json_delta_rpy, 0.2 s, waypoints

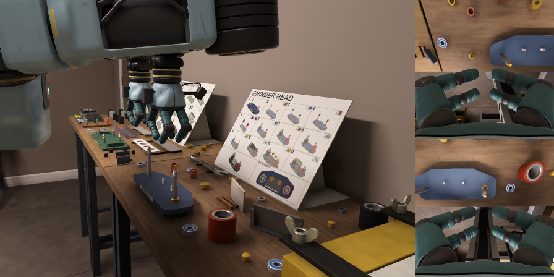R 355 -13 167, 0 0 -100, 0 -100 0, 23, tips 19 -20 109, 19 20 109, -19 19 109, -19 -19 109. L 367 235 157, 0 -1 -100, 0 -100 1, 17, tips 19 17 107, 19 -16 107, -19 -16 107, -19 16 107. Base. Camera 110 -666 334, 46 86 -21, 89 -46 3

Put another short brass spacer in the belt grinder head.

{"right": {"position": {"x": -0.6, "y": 0.3, "z": -1.0}, "rotation": {"roll": 0.1, "pitch": 0.1, "yaw": -0.1}, "thumb": {"thumb_x": 0.0, "thumb_y": -0.9, "thumb_z": -0.1}, "index": {"index_x": 0.0, "index_y": 0.2, "index_z": 0.1}, "middle": {"middle_x": 0.0, "middle_y": 0.0, "middle_z": -0.6}, "ring": {"ring_x": 0.0, "ring_y": 0.0, "ring_z": -0.6}}, "left": {"position": {"x": -15.2, "y": 26.8, "z": -27.7}, "rotation": {"roll": 0.5, "pitch": 0.1, "yaw": 0.0}, "grip": 0.21, "thumb": {"thumb_x": 0.0, "thumb_y": 2.3, "thumb_z": 1.7}, "index": {"index_x": 0.0, "index_y": -3.5, "index_z": 2.6}, "middle": {"middle_x": 0.0, "middle_y": -3.5, "middle_z": 2.6}, "ring": {"ring_x": 0.0, "ring_y": 3.9, "ring_z": 2.6}}, "base": {"forward": -0.2, "left": 0.3, "turn_left": 0.0}}
